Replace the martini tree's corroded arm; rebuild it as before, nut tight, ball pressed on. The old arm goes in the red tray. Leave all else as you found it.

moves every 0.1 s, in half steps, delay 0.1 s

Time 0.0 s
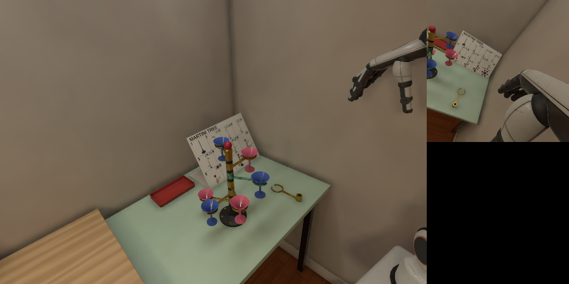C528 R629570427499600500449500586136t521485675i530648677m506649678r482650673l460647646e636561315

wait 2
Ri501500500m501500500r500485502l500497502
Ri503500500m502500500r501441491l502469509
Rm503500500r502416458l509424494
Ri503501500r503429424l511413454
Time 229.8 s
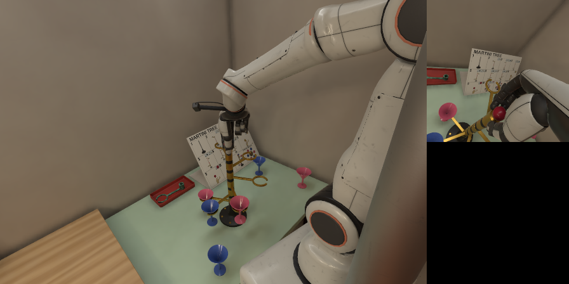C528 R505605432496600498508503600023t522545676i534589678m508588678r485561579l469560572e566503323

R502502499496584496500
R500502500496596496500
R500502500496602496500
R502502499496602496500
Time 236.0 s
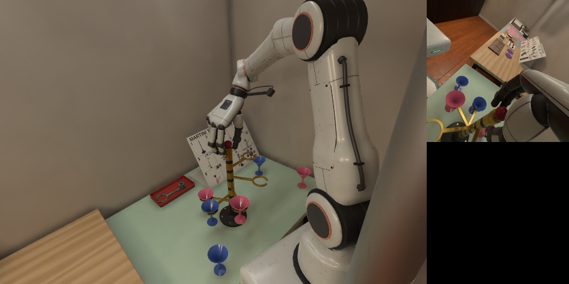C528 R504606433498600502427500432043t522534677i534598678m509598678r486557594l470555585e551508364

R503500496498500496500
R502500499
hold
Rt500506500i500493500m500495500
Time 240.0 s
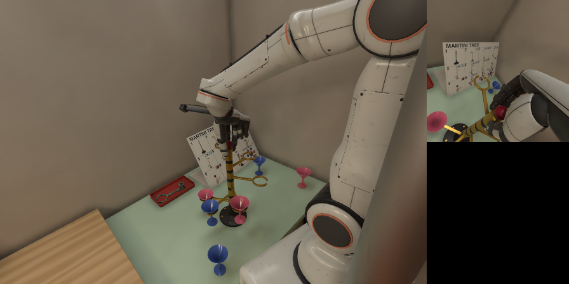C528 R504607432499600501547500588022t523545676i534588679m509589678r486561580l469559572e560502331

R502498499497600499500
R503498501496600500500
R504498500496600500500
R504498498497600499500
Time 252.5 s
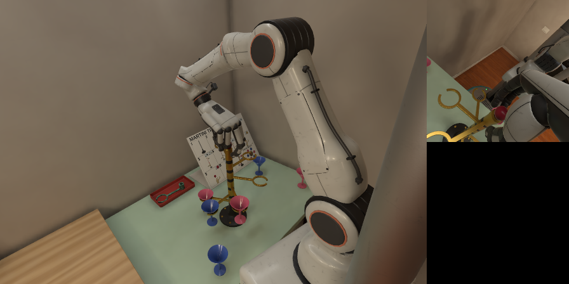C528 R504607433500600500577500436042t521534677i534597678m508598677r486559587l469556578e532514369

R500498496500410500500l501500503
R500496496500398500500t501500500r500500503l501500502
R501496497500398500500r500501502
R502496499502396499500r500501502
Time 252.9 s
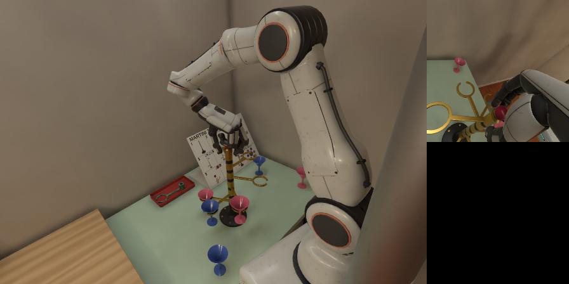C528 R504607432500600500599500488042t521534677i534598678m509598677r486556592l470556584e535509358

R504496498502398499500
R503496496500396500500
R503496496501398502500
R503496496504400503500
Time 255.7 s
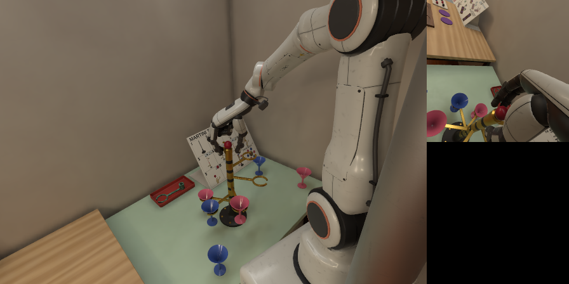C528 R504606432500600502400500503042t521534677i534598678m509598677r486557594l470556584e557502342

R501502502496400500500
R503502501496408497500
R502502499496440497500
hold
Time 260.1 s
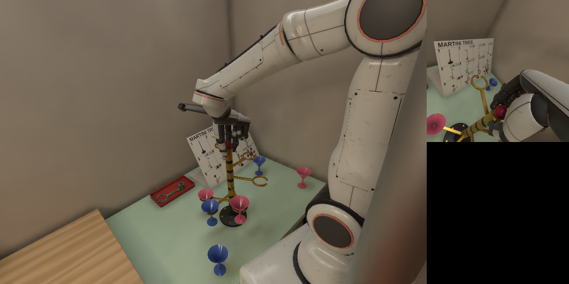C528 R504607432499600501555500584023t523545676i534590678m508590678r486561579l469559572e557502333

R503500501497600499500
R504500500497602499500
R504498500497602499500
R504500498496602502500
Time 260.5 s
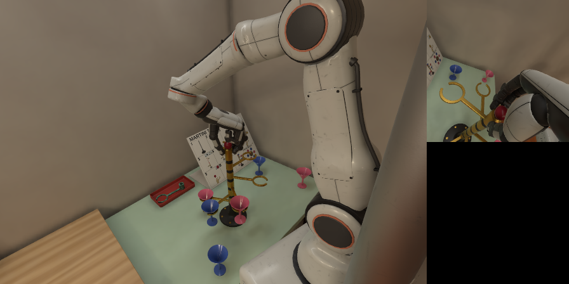C528 R504607433500600502598500522023t521544676i534588677m508589677r486561579l469559572e540506351

R504500498496602502500
R504500498496600502500
R504500498496574502500t500516496i498495499m500493497
R504498498497532504500
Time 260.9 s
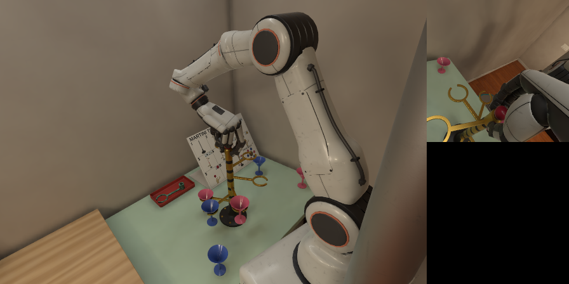C528 R504607433501600501585500447023t521544676i534588677m508589677r486561579l469559572e532513367

R503498496499506503500
hold
hold
Rt501508498i500498499m500497498
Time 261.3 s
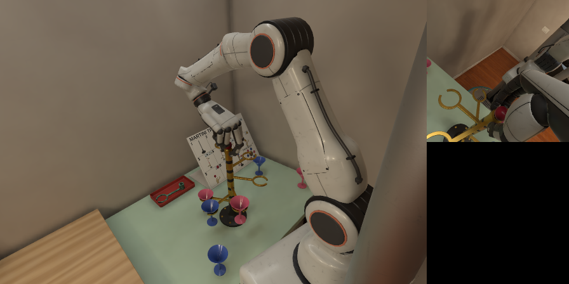C528 R504607433501600501577500436024t520543676i533588677m509589677r486561579l469559572e532514369

Rt500499500i500501500m500501500
Rt500499500
Rt500498500i500502500m500502500
Rt500499500i500502500m500502500
Rt500497500i500503500m500504500
Rt500493500i500507501m500506501r500497504l500499502
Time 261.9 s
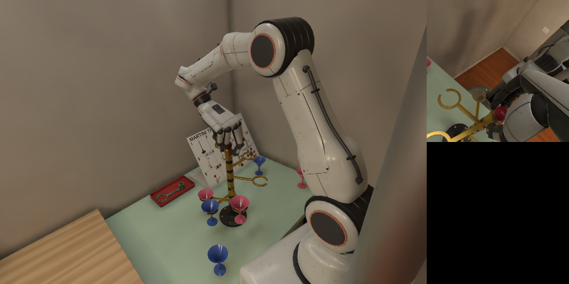C528 R504607433500600500577500436029t521541676i533590677m509591677r486561579l469559572e532514369

R502500499t500494500r500497509l501497507
Rm500504500r500498506l501498505
Ri500502500r500499504l501498508
R502498499500474500500t501500500r500500503
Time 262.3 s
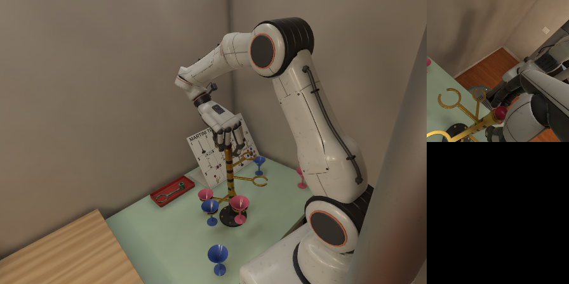C528 R504607433500600500577500436041t520535676i533597678m509597678r486558586l469556577e532514369

R501498497500432500500l501499505
R500498496500406500500r500500503
R502496495500398500500r500500503l501500502
R503496496500398500500r500500503
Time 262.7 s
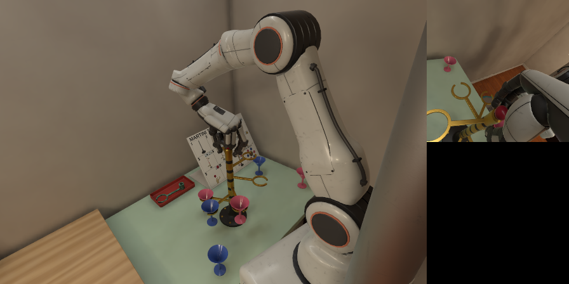C528 R504607432500600500596500473042t521534676i533598678m509598678r486558590l470555583e534511362

R501496497502398499500r500500503l500500501
R501496497502396499500
R503496496501396502500
R503496496501398502500
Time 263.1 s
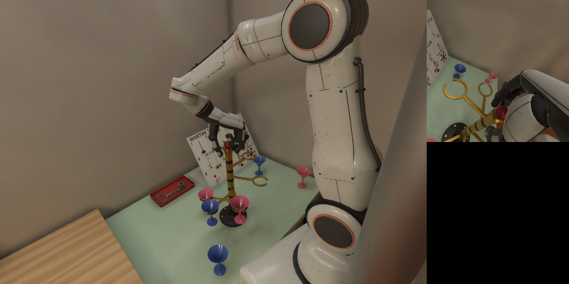C528 R504607432501600499588500548042t521534676i533598678m509598678r486557593l470555585e545504345

R504496496501398502500
R503496496503408501500
R504496498504422503500
R504498498502430504500
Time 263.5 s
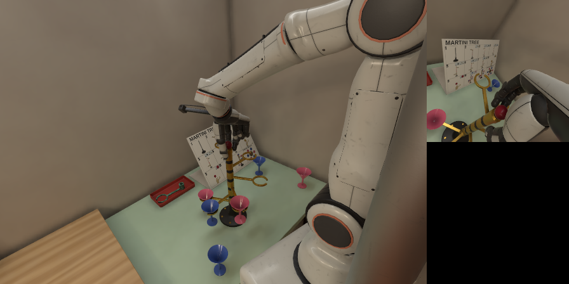C528 R504607432501600499532501595042t521534676i533598678m509598678r486557593l470555585e561502329

R504498498502440504500
R503496501502456504500
R503496501501464502500
R503498501501466502500
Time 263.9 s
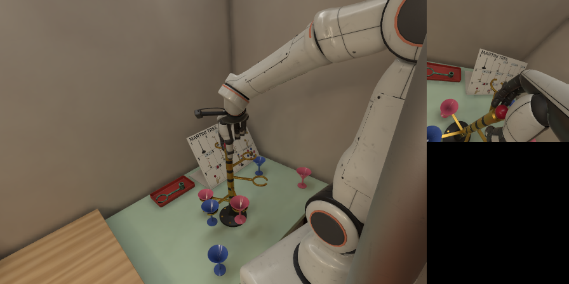C528 R505607432501600499487501599042t521534676i533598678m509598678r486557593l470555585e566503321

R502498499501468502500
R503498501501468502500
R503498501501468502500
R503498501501468502500
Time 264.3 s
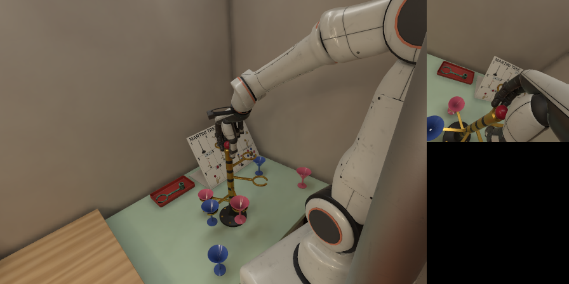C528 R504607432501600499462501592042t521534676i533598678m509598678r486557593l470555585e565503319

R503498501501466502500
R503500501499466503500
R503500501499468503500
R503500501498468501500
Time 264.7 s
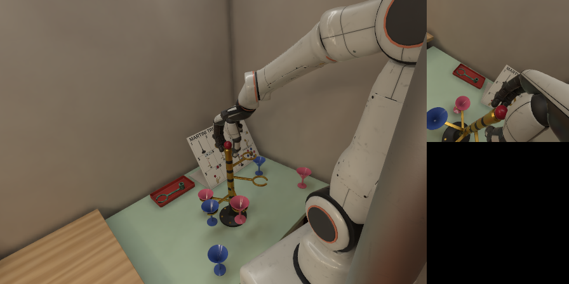C528 R505607432501600500440500580042t521534676i533598678m509598678r486557593l470555585e563503320

R502498499498464501500
R500500500498456501500
R501500502499450503500
R501500502499448503500
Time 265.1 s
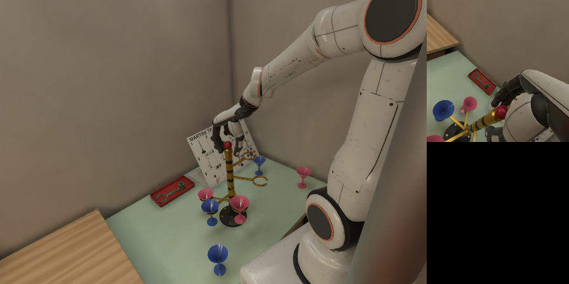C528 R504607432501600500419500559042t521534676i533598678m509598678r486557593l470555585e561502326

R503500501498438501500
R503500501497426499500
R501500502497416499500
R501500502496408500500
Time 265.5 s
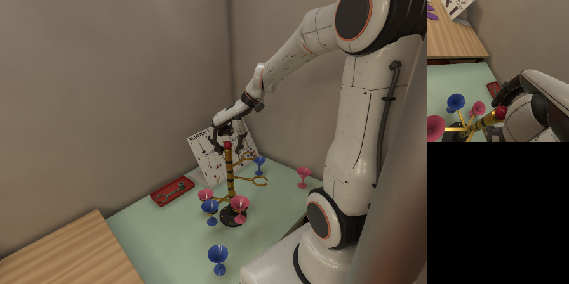C528 R504607432500600501401500516042t521534676i533598678m509598678r486557593l470555585e557502339

R503502501496400500500
R503502501495398498500
R501502502495412498500
R500502500495452498500
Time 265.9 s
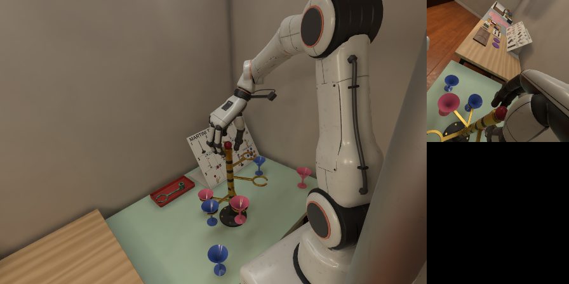C528 R505607433499600502416500445042t521534676i533598678m509598678r486557593l470555585e552507360

hold
hold
hold
R502500499499500498500t500504500i500496500m500497500
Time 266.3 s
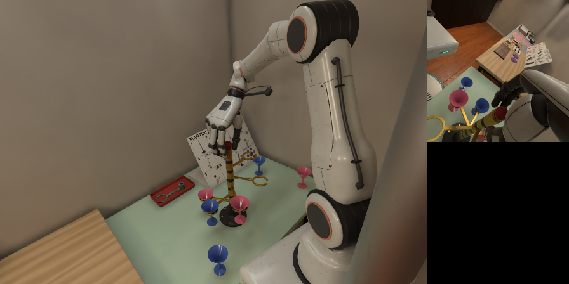C528 R504607433499600500430499429042t521534676i533598678m509598678r486557593l470555585e550509366

Rt500509500i500491500m500491500
Rt500511500i500488500m500489500
Rt500511500i500488500m500489500
Rt500506500i500499500m501500500
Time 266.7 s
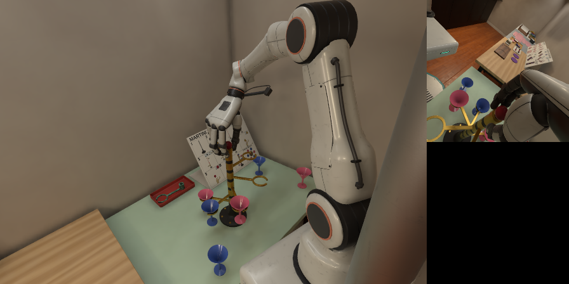C528 R504607433500600499430500429027t521542677i534590678m509591678r486557593l470555585e549509367

Rt500505498i499498498m500498498r500500499l500501499
Rt501512495i498495497m500495496r500500496l501501496
Rt501512496i499493498m499492497
R501498497500512500500t501511497i499493498r500500496l501501496
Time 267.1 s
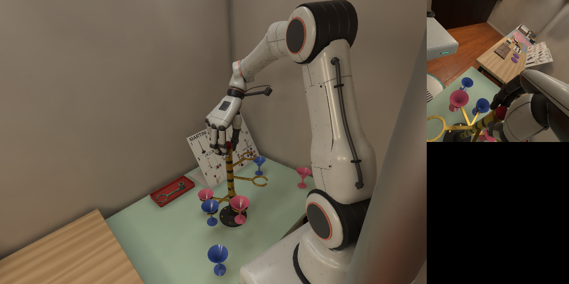C528 R504607433500600499430500429024t521544676i534589678m509590678r486557592l470556583e549509367

R501496497500550500500r500500496l501501496
R503496496502586499500m500494498r500500496
R503496496503602501500t502513496i499493498m500494498r500501496l500501497
R503496496504600503500t502515496i499492498m500492498r499501496l500501497
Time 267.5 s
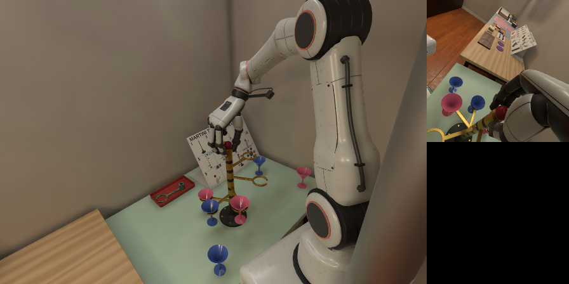C528 R504607433501600498410500457023t521544676i534588678m508589677r486557587l470557578e553506359

R503496496505594502500t503517495m500492497r499501496l500501497
R503496496504586500500i498491498r499501496l500501497
R503496496504574500500t503516496l500501497
R503496496504562500500r500502498l500501498
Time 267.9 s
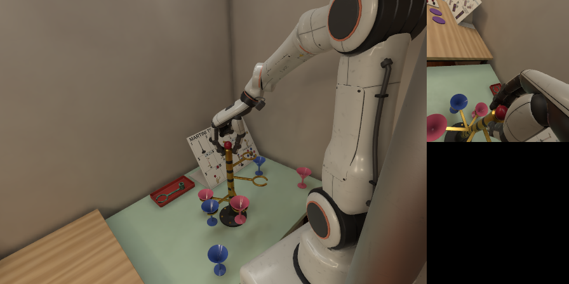C528 R504607432500600498403501526022t521545676i534588678m509589678r486558582l469559574e558502338

R503498496504552500500
R504498498504550498500
R502498499504544498500i498490497m500491497r499502499
R502498499502538499500
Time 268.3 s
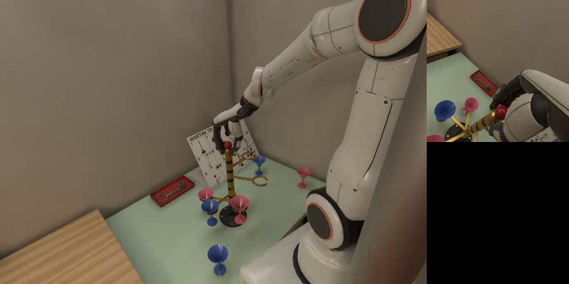C528 R504607432499600499423500564022t521546676i534589678m509590678r486560580l469560572e561502325

R504498498502534499500
R504498498501532497500
R502498499501532497500
R502498499502532499500
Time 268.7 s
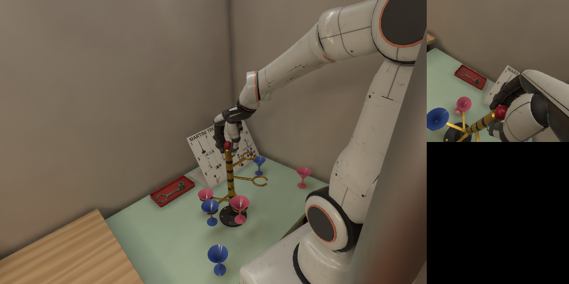C528 R504607432499600499444501583022t521546676i534589678m509590678r485561579l469560572e563503320

R501498497502532499500
R501498497501534497500
R502498499501534497500
R502498499499534498500
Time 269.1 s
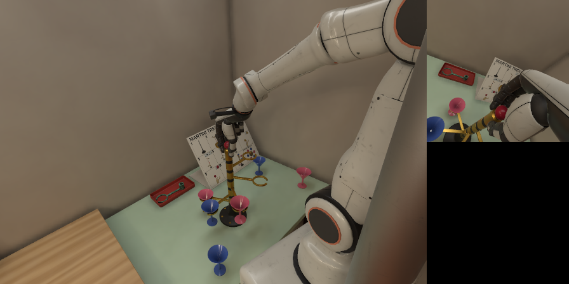C528 R504607432499600500467500594022t521545676i534588678m509590678r485561579l469560572e566503319

R502498499499534498500
R502498499499534498500
R501498497499544498500
R502498499501558497500
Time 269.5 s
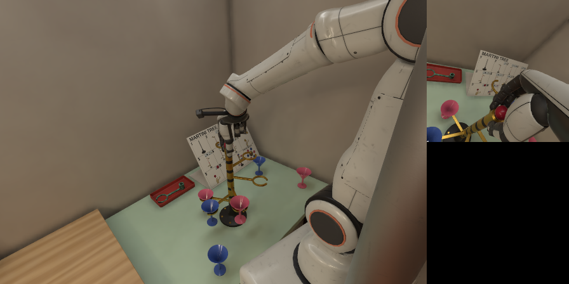C528 R504607432500600500492500600022t521545676i534588678m509589678r485561579l469560572e566503321

R502498499501568497500
R502498499499580498500
R502498499499594498500
R502498499499598498500
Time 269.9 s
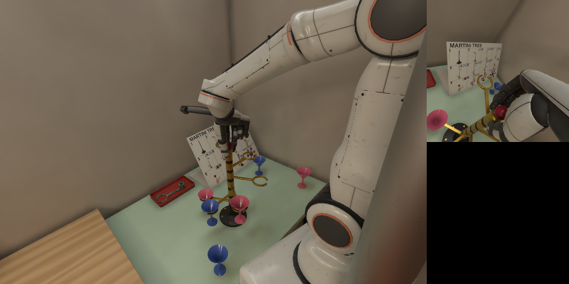C528 R504607432499600501543500590022t522545676i534588678m509589678r485561579l469560572e560502331

R502498499497600499500
R503498501497600499500
R503498501497602499500
R503498501497602499500
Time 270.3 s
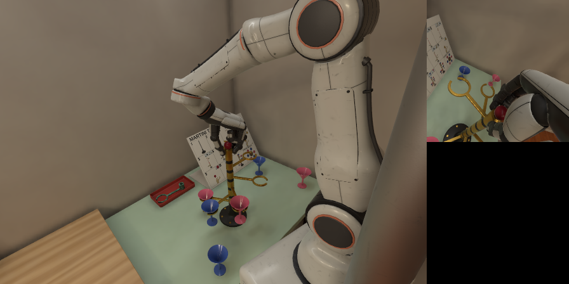C528 R504607432500600502593500537022t522545676i534588678m509588678r485561579l469560572e543505347

R503500501496600502500
R504500498496600502500
R504498498498598501500
R504498498498568501500
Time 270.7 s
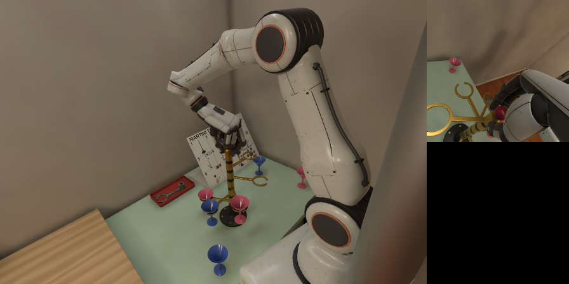C528 R504607433501600501592500462022t521544676i534588678m509588678r485561580l469560572e533512364

R504498498497528504500
hold
Rt504517495
hold
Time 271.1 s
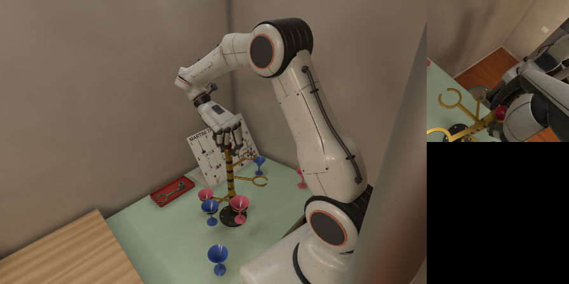C528 R504607433501600500576500435022t521544676i534587678m509588678r485561580l469560572e532515369

Rt503514496i498492497m500494497
Rt501506499i499497499m500497499
Rt499500500i500501500m500501500
Rt499499500i500501500
Rt500499500i500502500m500502500
